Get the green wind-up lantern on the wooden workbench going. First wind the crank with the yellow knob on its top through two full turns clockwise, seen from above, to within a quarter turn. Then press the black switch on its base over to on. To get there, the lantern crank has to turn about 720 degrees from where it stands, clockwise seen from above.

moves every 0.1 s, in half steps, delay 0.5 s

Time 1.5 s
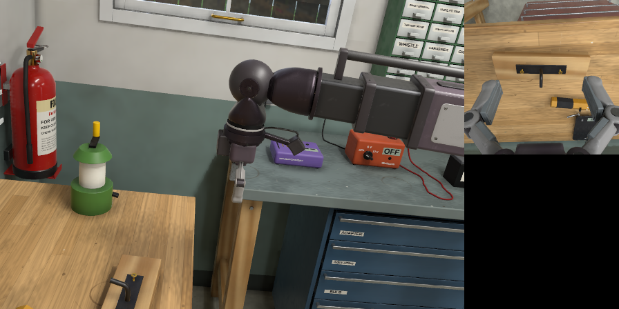C523 R514599438500600500506500400070e539550435

hold
R490500515500506500500
R474500540500514503500
R458500563501522506500
R449500576501526506500
R444500583501528506500
R443500585501528506500
R444500583501528506500
R444498583503528507500
R446498584501526508500
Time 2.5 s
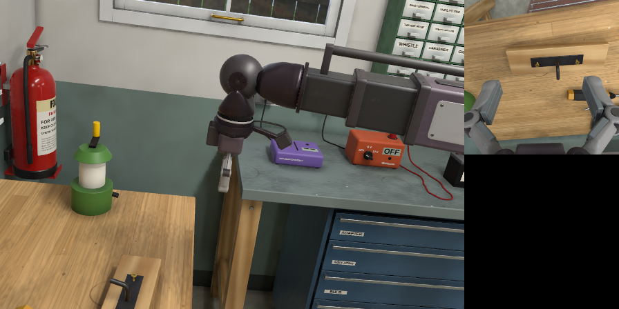C523 R507599448497600500494500400070e534550442

R446498584501526508500
R444498583503526507500
R444498583501524506500
R443498585501524506500
R444498583501524506500
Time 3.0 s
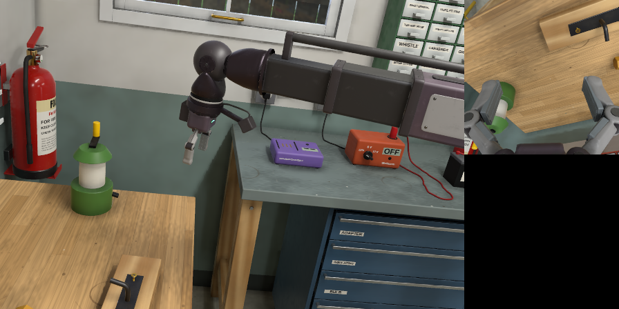C523 R492598472492600502468500405070e521550461

R451498573501520506500
R461498558501516506500
R478498536502510504500
hold
hold
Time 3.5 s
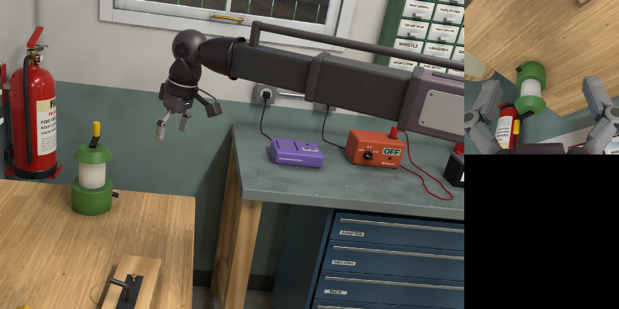C523 R477598495487599505447498416070e508550481

hold
R500500500
R500504500
R500516500e502516501
R500532500e500532500
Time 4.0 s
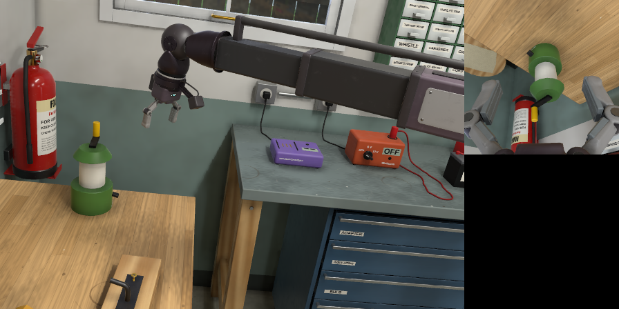C523 R470598506485599507438496421070e500550492

R500546500e499542502
R500556500e498544503
R500556500e498544503
R500554500e499544502
R500556500e499542502
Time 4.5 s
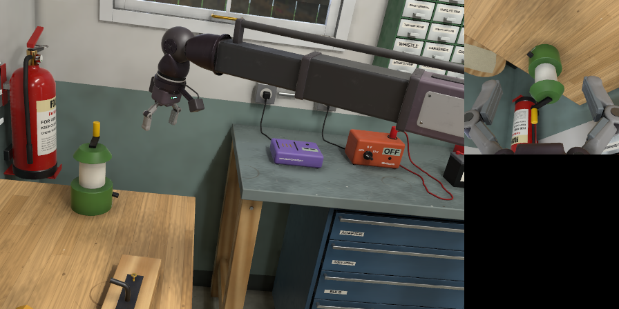C523 R470600506485599507438496421070e501551492

R500554500e499542502
R498554499e499542502
R498548499e500542500
R500534500e503534500
hold
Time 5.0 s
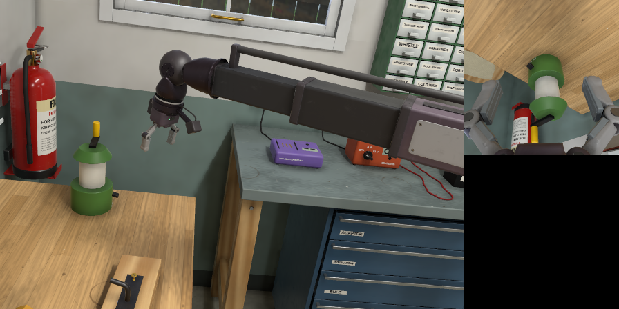C523 R470613506485599507438496421070e500564492

hold
R496498502499502502460
R475500514499504502460
R452502527498508499460
R432502538497512500460
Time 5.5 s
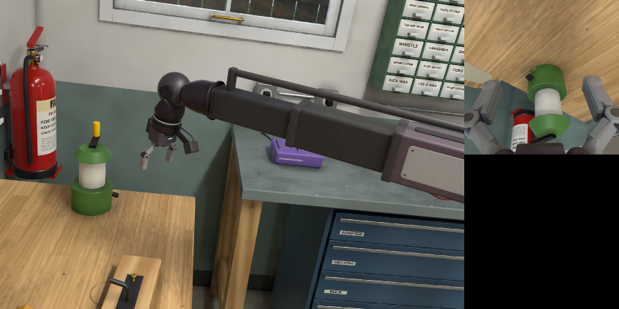C523 R470624506485599507438496421070e501575492

R424500542499512502460
R420500544499514502460
R420500544497514500470
R419500546499514502500
R419500546499514502500
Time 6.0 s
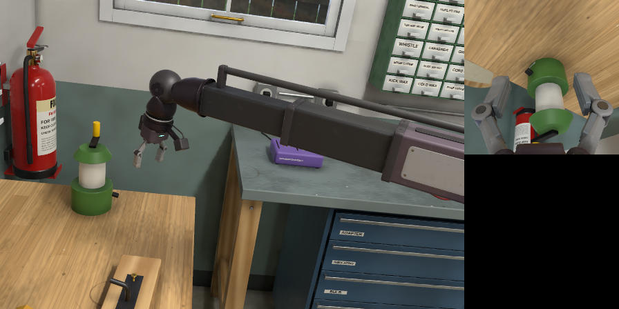C523 R463624510485599507435495424051e495575495

R420500544499512502500
R420500544499512502500
R422500545499514502500
R422500545499514502500
R422500545498514503500
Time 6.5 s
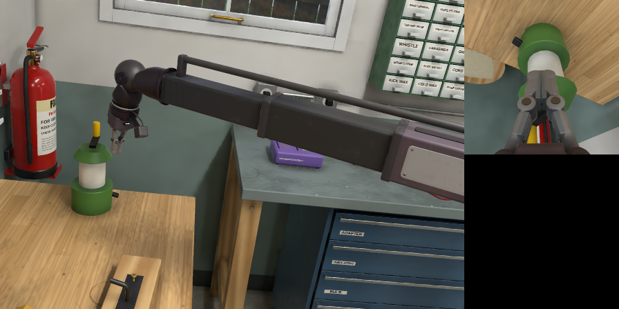C523 R441624523485599507426493434000e474575508

R423500544496512502500
R436498536497510500500
R452498527500508500500
R476498513
hold
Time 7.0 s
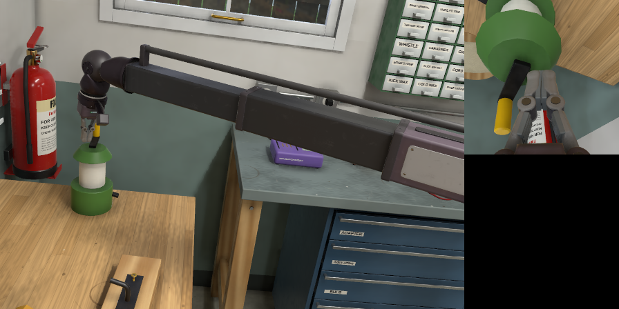C523 R419624535485599508418492444000e452575520

R502500501
hold
R502500504499502502500
R513500516499506502500
R526500533500512500500
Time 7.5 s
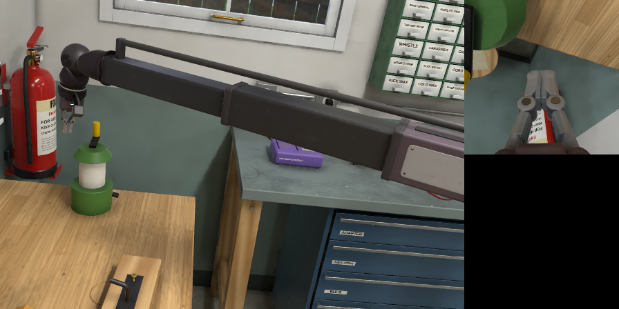C523 R406623543485599507414491450000e437575529

R538500544499516502500
R545500544499518502500
R552500537499518502500
R558500526499518502500
R564500513497518500500
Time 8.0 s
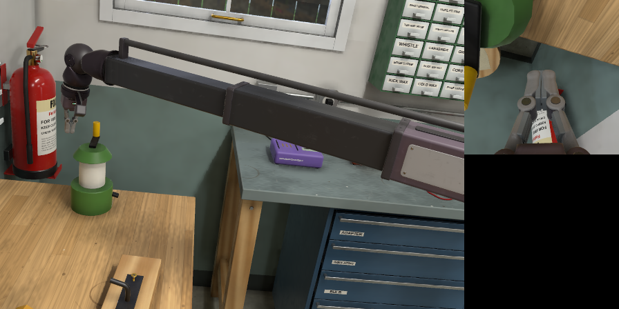C523 R409623545484598508412490453000e438575530

R567500503497516500500
R565500487499514502500
R561500472499514502500
R551500458499512502500
R542500447497510500500
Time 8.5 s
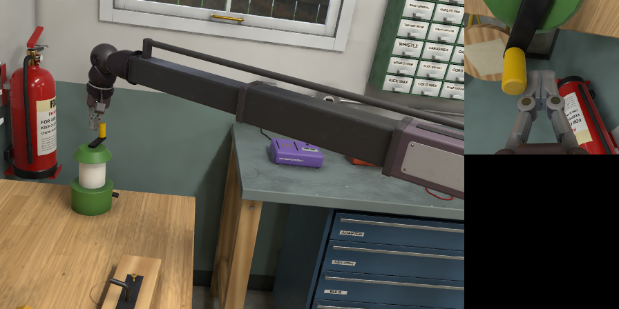C523 R422623555484598509406488468000e450575538

R529502437497508500500
R513500433497506500500
R494500432500504500500
R477500435500504500500
R461500444497506500500
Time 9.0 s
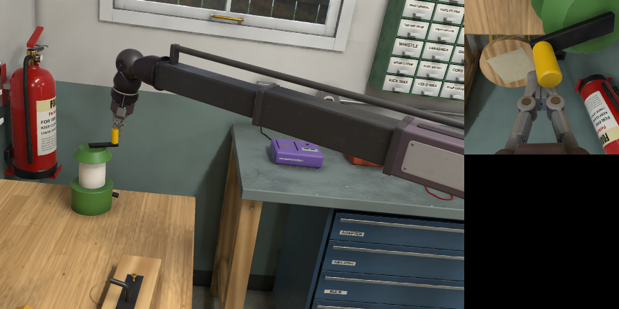C523 R439623548484598509403486481000e467575533

R449500454497506500500
R441500469497506500500
R438500481497508500500
R436500494497508500500
R434500507498510503500
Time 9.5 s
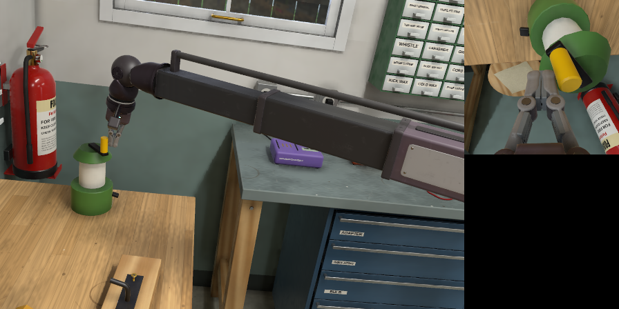C523 R438623530484598509402485487000e469576517

R438500522498512503500
R443500533497514500500
R453500546497514500500
R463500557499516502500
R479498566499518502500
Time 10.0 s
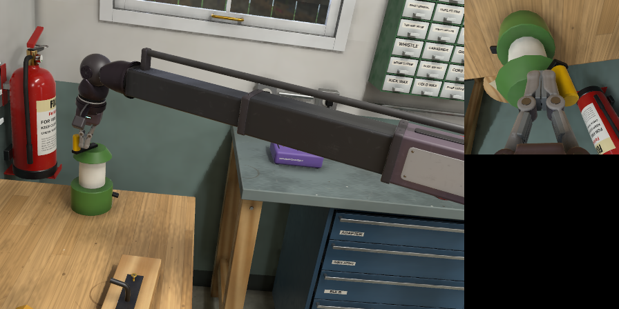C523 R421624524484598507401485494000e454575511

R493498569499518502500
R512500567499520502500
R528500564499520502500
R544500553499520502500
R555498541497520500500
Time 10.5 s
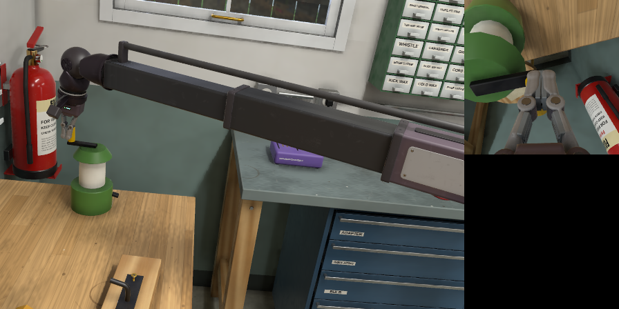C523 R408624536484598508402484509000e440575521

R562498526497518500500
R567500513499516502500
R567500495499514502500
R563500483499514502500
R556498469497514500500
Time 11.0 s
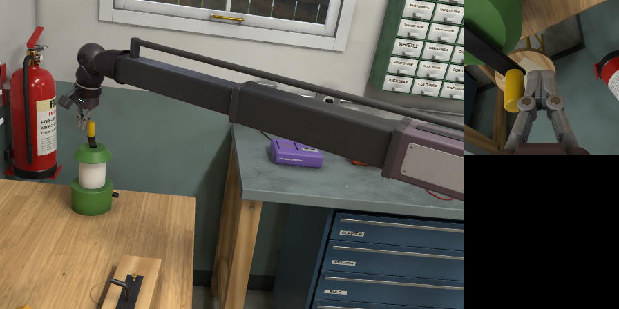C523 R415624553485598509405483527000e443576536

R549500458497512500500
R541500448499510502500
R531500441499508502500
R517500434497506500500
R501500432498506499500
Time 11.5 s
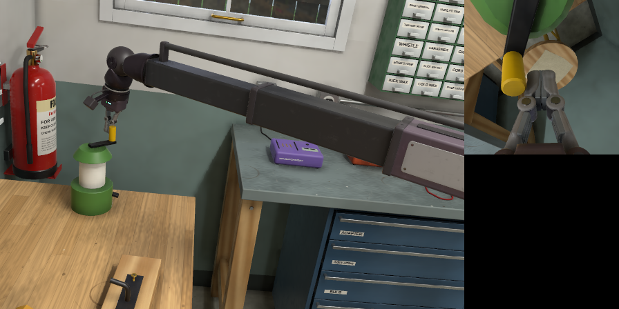C523 R433624553485598509411482541000e461576537

R483500434498506499500
R468500438497504500500
R452500450497504500500
R442498464499506502500
R433500480499508502500
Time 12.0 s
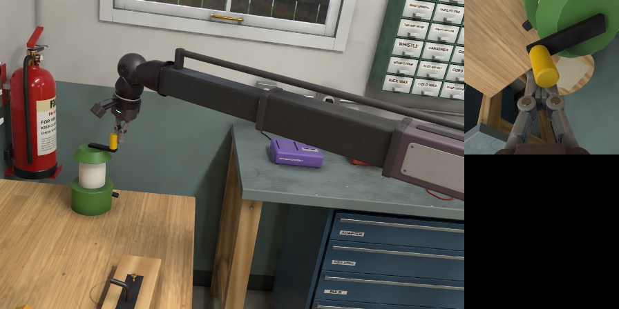C523 R441624537484598509415482549000e471576523

R432500496497508500500
R435500513497510500500
R438500525496512502500
R448500537498514503500
R455500547499516502500
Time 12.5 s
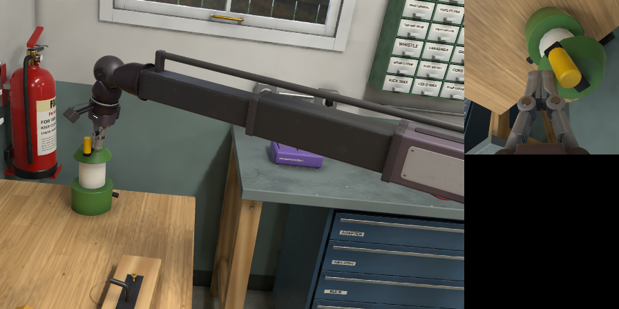C523 R429623524484598508418482554000e461575510

R465500556499518502500
R476500562499518502500
R493500566499518502500
R507500566497518500500
R524500563497518500500
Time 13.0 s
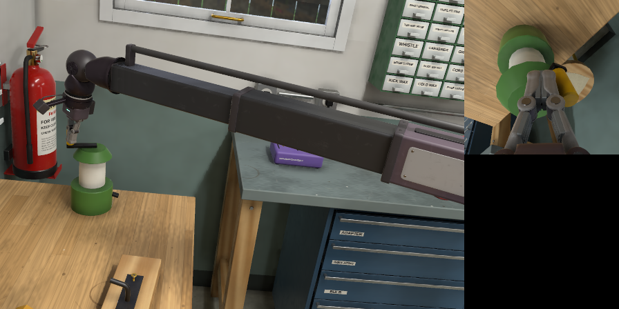C523 R413623530484598508425483563000e445575515

R535500559499520502500
R537500541499516502500
R535500527499512502500
R519500511
hold
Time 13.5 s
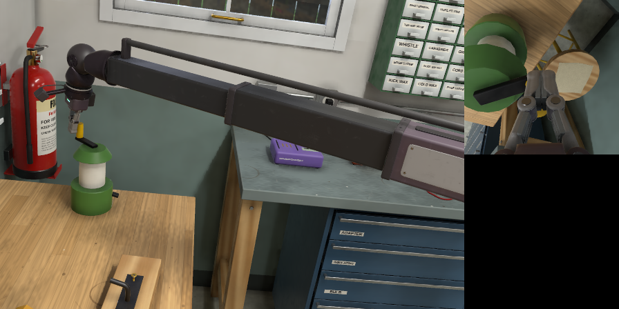C523 R410624547485599508437484576000e439575531

hold
R484498513494502508500
R473496525489506519500
R500492532484508526500
R535486530482510529500
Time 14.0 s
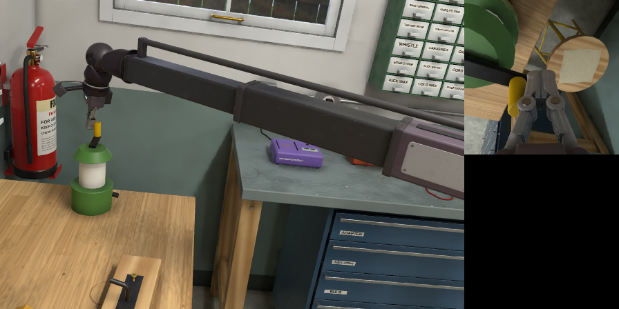C523 R418623555485598509446484583000e447575539

R558480519484512530500
R566476507483514532500
R566476497483514532500
R565472492484514530500
R563470483484514530500
